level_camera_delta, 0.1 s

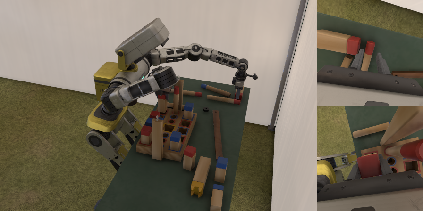R 23 1013 1539, 11 93 35, 95 0 -31, 45. L 489 1097 1688, 0 100 0, -31 0 -95, 36. Base. Camera 1162, 0 57 82, 100 0 0

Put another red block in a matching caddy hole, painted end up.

R499502501500500500487 L501509501 B500500500
